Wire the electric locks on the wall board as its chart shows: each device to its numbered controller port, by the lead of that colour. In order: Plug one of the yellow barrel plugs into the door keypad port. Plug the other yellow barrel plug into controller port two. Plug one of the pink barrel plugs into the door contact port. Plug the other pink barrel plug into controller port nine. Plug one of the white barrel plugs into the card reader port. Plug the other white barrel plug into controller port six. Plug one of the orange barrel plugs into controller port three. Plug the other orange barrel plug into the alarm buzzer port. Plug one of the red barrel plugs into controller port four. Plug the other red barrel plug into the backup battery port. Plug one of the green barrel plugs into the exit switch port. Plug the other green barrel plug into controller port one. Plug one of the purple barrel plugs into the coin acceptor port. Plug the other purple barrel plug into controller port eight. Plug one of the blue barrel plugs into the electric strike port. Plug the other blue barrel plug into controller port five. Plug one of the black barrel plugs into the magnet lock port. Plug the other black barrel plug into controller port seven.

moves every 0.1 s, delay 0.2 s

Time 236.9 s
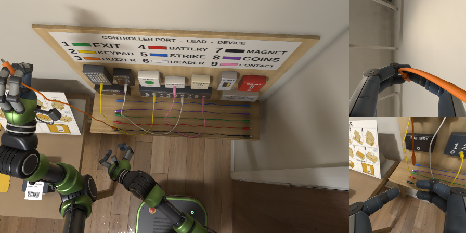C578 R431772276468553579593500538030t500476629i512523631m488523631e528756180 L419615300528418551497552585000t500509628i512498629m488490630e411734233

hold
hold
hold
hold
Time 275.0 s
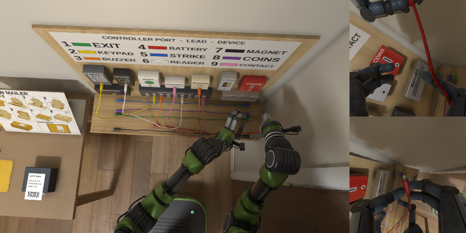C578 R582738290524594526528519406006t500487628i512510630m488510631e553751202 L561749304564514576528587460048t500533629i512468631m488468631e463746207

R487529502493492515500 L485474501509493512500
R487529501493492515500 L485474501509493512500
R487529501492492515500 L486476500508494511500
R487529502492492515500 L489483500506496508500
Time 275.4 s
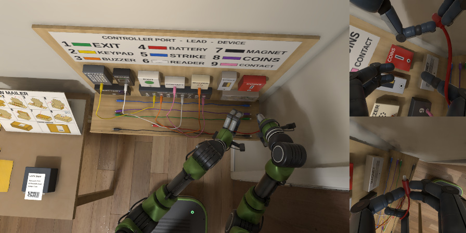C578 R577749291502598518535516408006t500487628i512510630m488510631e556750202 L555740304555515582516595473048t500533629i512468631m488468631e464745206

R488527502493492514500
R491519501495494510500
L498498499
R497502499
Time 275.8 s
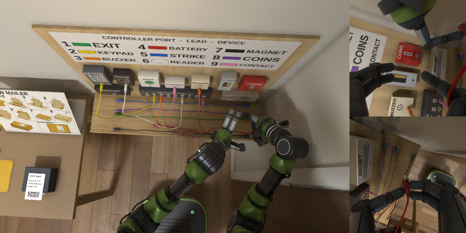C578 R573758292486599509540514410006t500487628i512510631m488509631e557750203 L552735305550514586508597479048t500533629i512468631m488468631e465745206

hold
hold
hold
Rt500501500i500499500 L499499499
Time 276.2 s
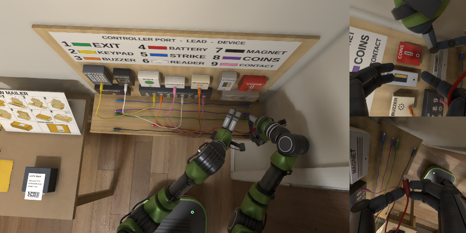C578 R572761292481598506542514410006t500487628i512510631m488509630e558749203 L552735305550514586508598480048t500533629i512468631m488468631e465745206

Rt500499500i500499500m500499500
Rt500498500i500502500m500502500
Rt500497500i500503500m500503500
Rt500491501i500511500m500512500
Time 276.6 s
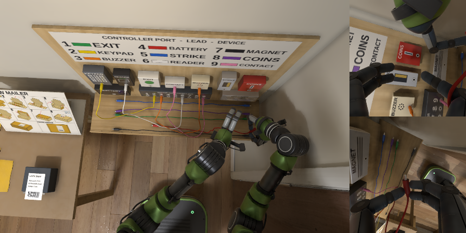C578 R572761292481598506542514410007t500486628i512510631m488509630e558749203 L552735305550514586508598480048t500533629i512468631m488468631e465745206

Ri500511500m500512500
Rm500510500
hold
Rt500499500
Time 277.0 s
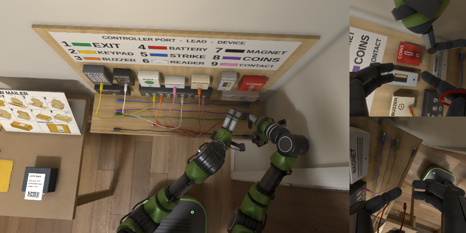C578 R572761292481598506542514410025t500478629i512520631m488520630e558749203 L552735305550514586508598479048t500533629i512468631m488468631e465745206

hold
R499500496505497497500
R499501490513491491500
R498503484521487485500
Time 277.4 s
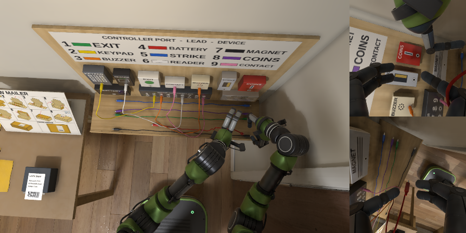C578 R572761292482598507542514410029t500476629i512523631m488523631e557750203 L552735305550514586508598479048t500533629i512468631m488468631e465745206

R498502481525485481500
R498503480526485479500
R499503480526486477500
R498505481525488476500
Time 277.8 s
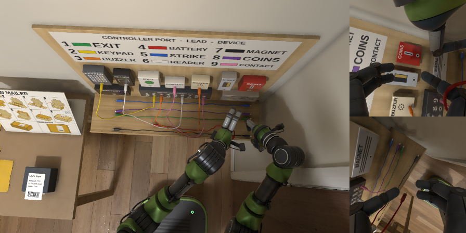C578 R572762288495596528558525422029t500476629i512523631m488523631e551755188 L552735305550514586508598479048t500533629i512468631m488468631e465745206

R497506481524488476500
R492508481522486476500
R484513481519482476500
R475517482516478476500
